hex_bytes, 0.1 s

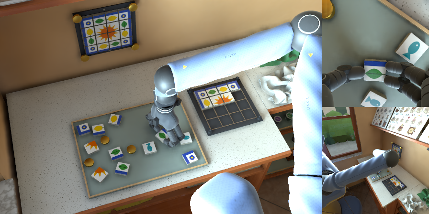R 26 1342 838, -1 100 0, 71 1 -70, 36, tips 0 -31 159, 15 28 160, -15 28 160. Base. Camera 1358, 1 81 59, 100 -1 0

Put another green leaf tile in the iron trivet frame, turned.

8138027B4800800800DCC800800800800800800800800800800800800
